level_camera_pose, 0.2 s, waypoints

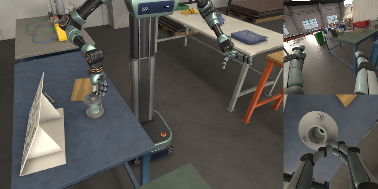R -237 674 902, 0 100 0, 57 0 82, 0, tips 0 -7 144, 12 8 147, -12 10 146. L 564 561 1045, -5 7 -100, -96 28 7, 126, tips 0 75 145, 12 -74 147, -12 -74 147. Base. Camera 808, 0 60 80, 100 0 0
R441668476500600500557500582000t500500500i500500500m500500500 L641640511495507400404528507126t500500500i500500500m500500500 B500500500

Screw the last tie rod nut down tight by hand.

R441668476500600500512500599005t500493502i500504499
